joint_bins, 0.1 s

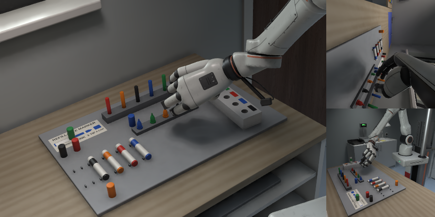R joints -8 12 129 -70 -49 -3, 603 230 102, 75 19 -64, -26 97 -1, 25, tips 21 44 177, 34 90 179, 9 89 178, -14 57 93, -31 55 85. Torso joints 510. Base. Camera -476 557 858, 80 -20 -56, -30 -95 -9

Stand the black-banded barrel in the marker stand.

120 129 122 114 135 149 46 128 128 128 128 128 128 128 128 128 128 128 128 128 128 128 128 128 128 128
